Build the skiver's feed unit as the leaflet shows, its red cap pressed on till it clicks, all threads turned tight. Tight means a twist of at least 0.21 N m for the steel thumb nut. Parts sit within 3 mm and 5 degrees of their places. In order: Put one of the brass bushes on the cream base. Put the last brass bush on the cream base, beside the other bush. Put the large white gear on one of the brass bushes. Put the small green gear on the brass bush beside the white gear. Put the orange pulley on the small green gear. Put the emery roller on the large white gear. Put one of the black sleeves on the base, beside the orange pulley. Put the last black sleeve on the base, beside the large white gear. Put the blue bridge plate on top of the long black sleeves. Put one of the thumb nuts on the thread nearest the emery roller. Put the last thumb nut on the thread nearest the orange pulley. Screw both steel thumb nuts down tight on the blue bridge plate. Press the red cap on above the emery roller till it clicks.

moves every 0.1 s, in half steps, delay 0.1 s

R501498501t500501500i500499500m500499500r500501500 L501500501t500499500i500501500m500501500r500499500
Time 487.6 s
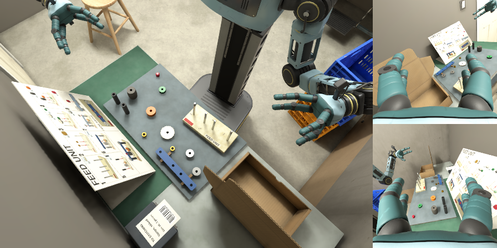C566 R418637391564515424423519439111t519434631i519566631m481566631r481434631e440653478 L565635319403507478482537591111t519566631i519434631m481434631r481566631e605680388

R510496507506502505500t500512500i500488500m500488500r500512500 L495498506502500491500t500488500i500512500m500512500r500488500
R525492515518508513500 L485494513509500478500
R536488523528512520500t500511500i500489500m500489500r500511500 L475490521514500467500t500489500i500511500m500511500r500489500
R544486527533514523500t500510499i500490499m500490499r500510499 L471488525517500461500t500489500i500511500m500511500r500489500
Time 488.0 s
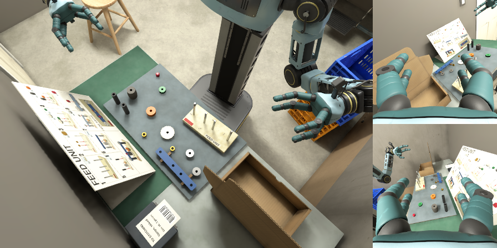C566 R420637393560524424420519443092t519446631i519555632m481555632r481445632e440652482 L563634320404517479485534593093t519554631i519445631m481445631r481555631e609679386

R546484526533512523500t500511500i500490500m500490500r500510500 L470488527518502457500t500489500i500511500m500511500r500489500
R545486525534512526500t500511500i500489500m500489500r500511500 L470490524518502457500t500489500i500511500m500511500r500489500
R546486524534512526500t500512500i500489500m500489500r500511500 L468490522518500457500t500489500i500511500m500511500r500489500
R545486525534514526500t500512500i500489500m500489500r500511500 L468490522517500458500t500489500i500511500m500511500r500489500
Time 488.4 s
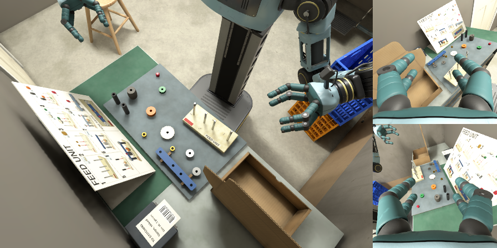C566 R426635397551544426414518452071t519457631i519545631m481545631r481456631e439649490 L558633324410539482493528596071t519543631i519456631m481456631r481544631e616674379

R546486526533514523500t500512500i500489500m500489500r500511500 L468490525517500458500t500489500i500511500m500511500r500489500e564422428
R546486526533514523500t500512500i500489500m500489500r500511500 L468490525517500458500t500488500i500511500m500511500r500489500e566406425
R546486526533512523500t500512500i500488500m500488500r500512500 L467490527518500457500t500488500i500512500m500512500r500488500
R546486524535512524500t500505500i500488500m500488500r500512500 L467490524518500457500t500494500i500512500m500512500r500488500
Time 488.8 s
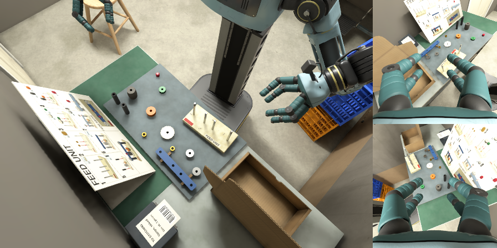C566 R434633401535566434408513464040t519474631i519530632m481530632r481470632e437638498 L552632328424564488499518598041t519527632i519470632m481470632r481530632e628658364

R546486524535512524500t500504500i500494500m500494500r500506500 L467490524517502458500t500495499i500506499m500506499r500494499
R545486525535514524500 L466490523517502458500t500498499
R542488525532512521500t500509498i500489497m500489497r500511497 L467490524517502461500t500490497i500512496m500512496r500488496e516356439
R539490525529512521500t500502499i500497499m500497499r500503499 L471490522517500464500t500499500i500503500m500503500r500497500e504370449
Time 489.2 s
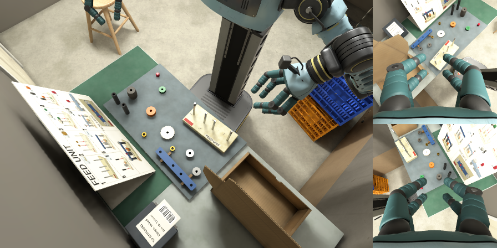C566 R440632404522580445404507472030t519478631i519524632m481524632r481476632e435629500 L547631332440579495503509600030t519522631i519476631m481476631r481524631e633643355

R535490521526510519500t500499500i500499500m500499500r500501500 L478492518516498468500t500490497i500517495m500517495r500483495e487400458
R525492515518508513500 L486492512511498480500t500504502i500497502m500497502r500503502e486436474
L493494505t500504501e487466485
Re497496494 Lt500506502e497486497
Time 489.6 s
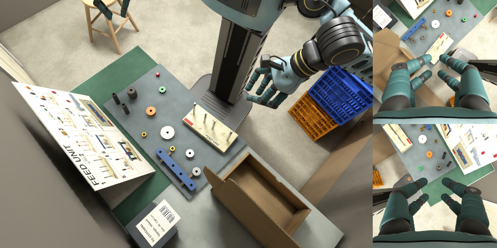C566 R445631408510589455402500478026t519479631i519521631m481521631r481479631e432624496 L543631334454589501503501600016t519517630i519485629m481485629r481515629e632624347

hold
Li500498500m500498500r500502500
hold
hold
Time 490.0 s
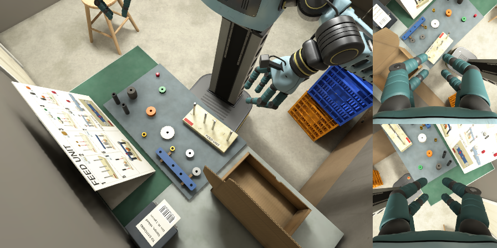C566 R445630408510589456402500478026t519479631i519521631m481521631r481479631e432624496 L543630334454589501503500600026t519522631i519479631m481479631r481521631e632622347

B500501500
B502507496
B504519490
B508533482
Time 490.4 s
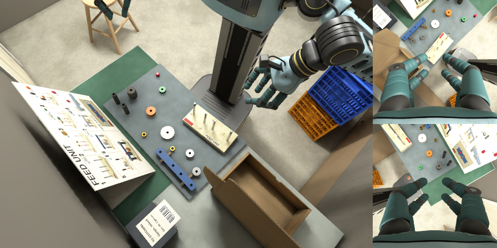C566 R446631408510589455402500479026t519479631i519521631m481521631r481479631e435624495 L543630333455589501504501600027t519522631i519478631m481478631r481522631e633622343

B511545477
B514554472
B515559470
B515560469
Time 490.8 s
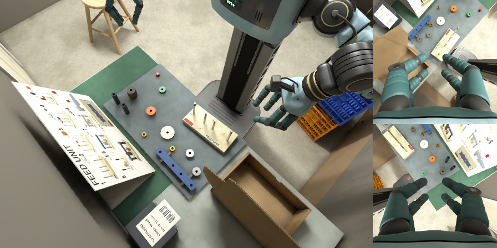C566 R456630399506589455401500486026t519479631i519521631m481521631r481479631e446624488 L548630318454589505511500599027t519522631i519478631m481478631r481522631e637622328

B514556471
B512550473
B510540478
L499498507 B507529485
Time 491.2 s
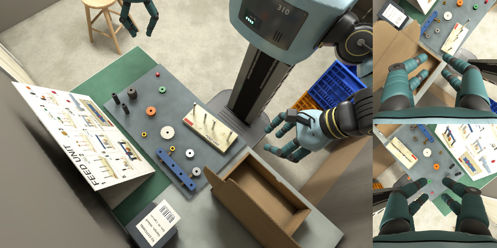C566 R467630388502589455400500495026t519479631i519521631m481521631r481479631e469624477 L552630299455589509519500598027t519522631i519478631m481478631r481522631e641622298

B503514493
hold
L498496511499500499500
hold
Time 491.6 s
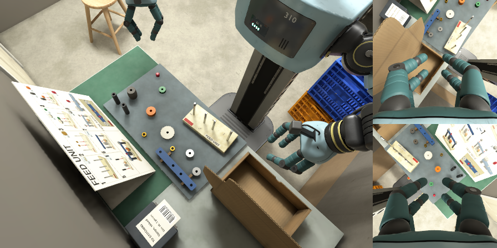C566 R468630387502589454400500496026t519479631i519521631m481521631r481479631e472623476 L552630298455589509521500598027t519522631i519478631m481478631r481522631e641622294

L501500499
hold
hold
hold
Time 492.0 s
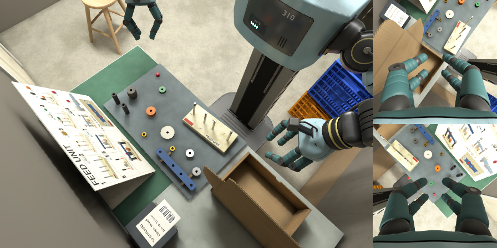C566 R468631387502589455400500496026t519479631i519521631m481521631r481479631e471624476 L552630297456589509521500598027t519522631i519478631m481478631r481522631e641622294

hold
hold
hold
hold
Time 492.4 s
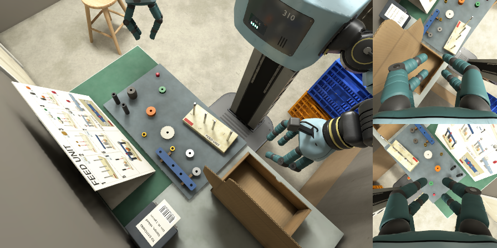C566 R468631387502589454400500496026t519479631i519521631m481521631r481479631e471624476 L552630298456589509521500598027t519522631i519478631m481478631r481522631e641622294

hold
hold
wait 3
R501504499t500501500i500499500m500499500r500501500
R498528476504498501500
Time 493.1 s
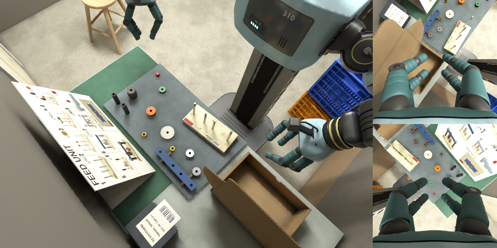C566 R468631387502589454400500496026t519479631i519521631m481521631r481479631e471624476 L552630297456589509521500598027t519522631i519478631m481478631r481522631e641622294

R494556451508494500500
R491582424513492501500
R488596410516492501500
R489604403517494502500
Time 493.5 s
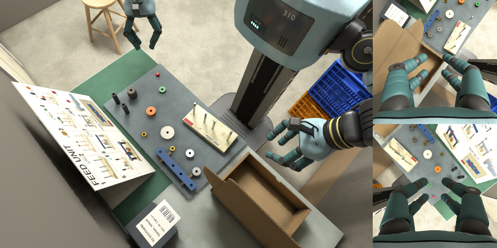C566 R467638381503591458400500493025t519479631i519521631m481521631r481479631e468629468 L552630298456589509521500598027t519522631i519478631m481478631r481522631e641623294

R489606403516494504500
R489606403516494504500
R489606403516492504500
R489608403516492504500
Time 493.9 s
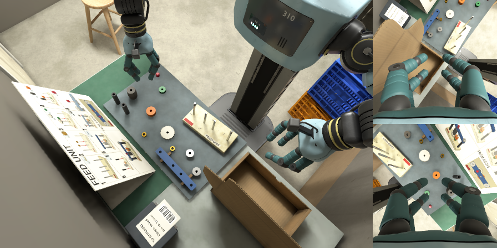C566 R465655365504594467401501490025t519480631i519520631m481520631r481480631e466637451 L552630297456589509521500598027t519522631i519478631m481478631r481522631e641622294

R486608403514492505500
R486608403514494505500
R486608403514494505500
R488606404514494505500
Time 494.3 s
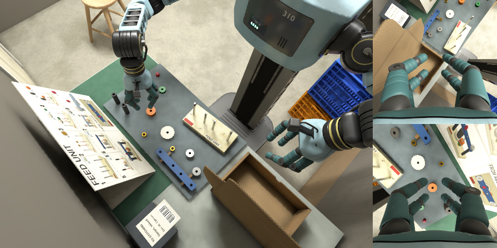C566 R463673349504597476401501485025t519480631i519520631m481520631r481480631e467642435 L552630297456589509521500598027t519522631i519478631m481478631r481522631e641622294

R488604410513494504500
R491596427510494504500
R494584448507496504500
R496556472
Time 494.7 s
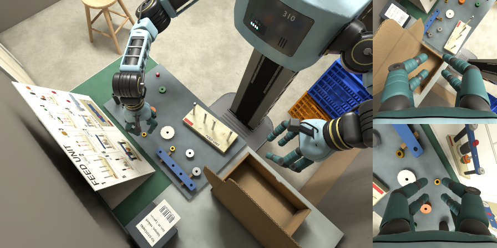C566 R461690333504599485402501481025t519480631i519520631m481520631r481480631e473644417 L552630297456589509521500598027t519522631i519478631m481478631r481522631e641622294

hold
hold
R499502504
hold
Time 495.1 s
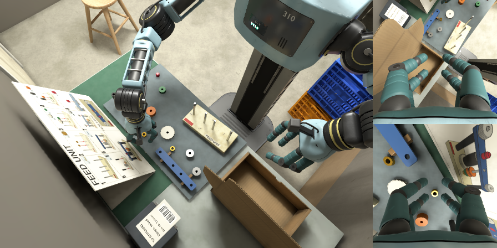C566 R461697330503599487402500480025t519480631i519520631m481520631r481480631e475644412 L552630297455589509521500598027t519522631i519478631m481478631r481522631e641622294

R500500503
hold
hold
R502498504
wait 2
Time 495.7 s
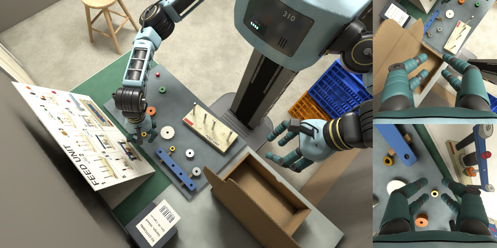C566 R461697330503599487402500481025t519480631i519520631m481520631r481480631e475644412 L552630297455589509521500598027t519522631i519478631m481478631r481522631e641622294

hold
R502508504
R500516506
R500524506
R500526506
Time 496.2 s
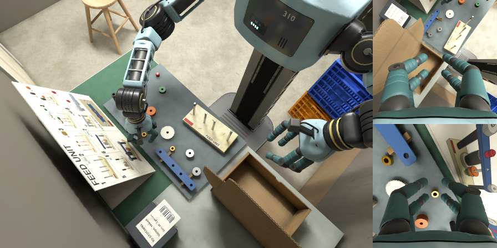C566 R461699330503599487402500481025t519480631i519520631m481520631r481480631e475645413 L552630297455589509521500598027t519522631i519478631m481478631r481522631e641622294

hold
hold
hold
R502500504
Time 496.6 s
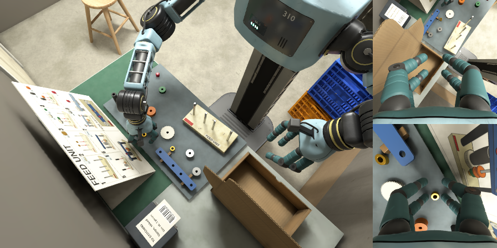C566 R461702330503599487402500481025t519480631i519520631m481520631r481480631e476646413 L552630297455589509521500598027t519522631i519478631m481478631r481522631e641622294

hold
hold
R500498500
hold
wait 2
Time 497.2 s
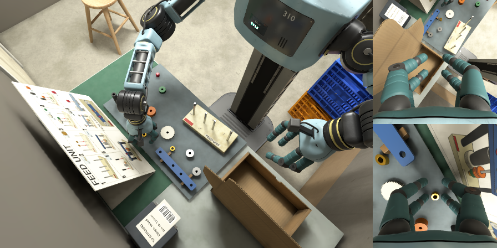C566 R461702330503599487402500481025t519480631i519520631m481520631r481480631e476646413 L552630297455589509521500598027t519522631i519478631m481478631r481522631e641622294

hold
Rt500505500i500495500m500495500r500505500
R500498503
Rt500505500i500495500m500495500r500505500
Rt500505500i500495500m500495500r500505500
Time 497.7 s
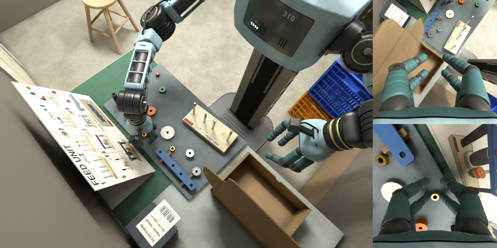C566 R461701330503599487402500481017t519484631i519517631m481517631r481483631e476646413 L552630297455589509521500598027t519522631i519478631m481478631r481522631e641622294

Rt500505500i500495500m500495500r500502500
Rt500505500i500495500m500500499r500500499
Rt500505500i500495500m500500499r500500499
Rt500505500i500495500
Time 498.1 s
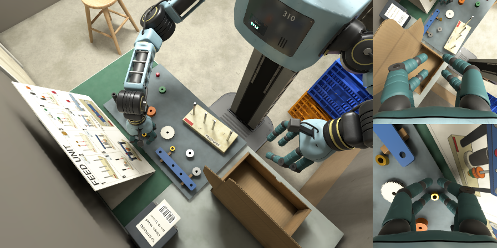C566 R461701330503599487402500481004t519490631i519511631m481516631r481483631e476646413 L552630297455589509521500598027t519522631i519478631m481478631r481522631e641622294

Rt500505500i500495500
Rt500504500i500495500
Rt500501499i500497498m500496499r500504499
Rt500503498i500495497m500493498r500507498
Rt500502498i500496497m500495498r500505498
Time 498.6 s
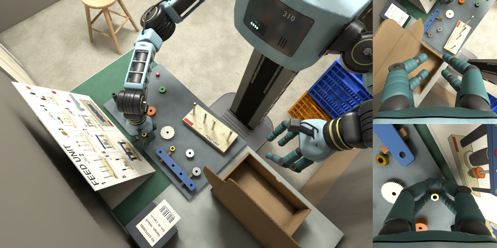C566 R461701330503599487402500481000t519494631i519507631m481516631r481484631e476646413 L552630297455589509521500598027t519522631i519478631m481478631r481522631e641622294

Rt500503499i500495498m500494498r500506498
hold
hold
R510472504r500505499e500500500
R524446506
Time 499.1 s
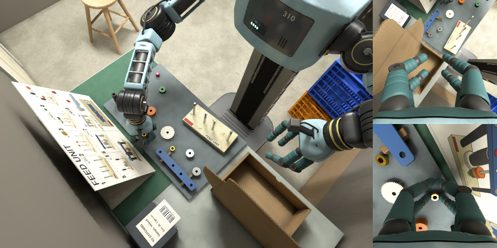C566 R461701330503599487402500481000t519494631i519507631m481515631r481485631e476646413 L552630297455589509521500598027t519522631i519478631m481478631r481522631e641622294

R557432509
R590434512
R615440514r500506498
R625444515
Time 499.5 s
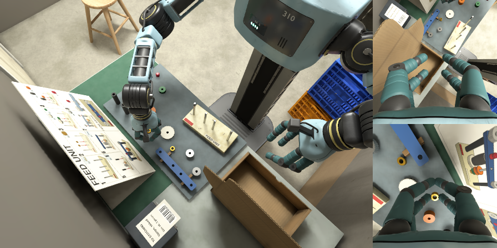C566 R470691331502599486402499481000t519494631i519507631m481515631r481484631e475646415 L552630297456589509521500598027t519522631i519478631m481478631r481522631e641622294

R628446518i500496498m500495499
R629446516t500502499e516512482
R629446516e512500475
R629446516e504480469
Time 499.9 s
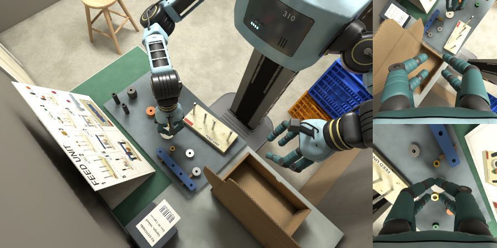C566 R488683333502599486402499481000t519494631i519507631m481515631r481485631e475647415 L552630297456589509521500598027t519522631i519478631m481478631r481522631e641622294

R629446516e493452463
R628448518e491436456
R618458517e495436455
R603472516
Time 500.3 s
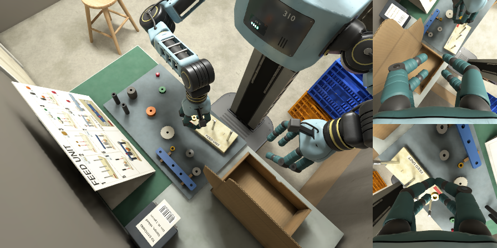C566 R509675335502599486402499481000t519494631i519507630m481515631r481485631e476642409 L552630297456589509521500598027t519522631i519478631m481478631r481522631e641622294

R576502513
R548528509
R524532506
hold
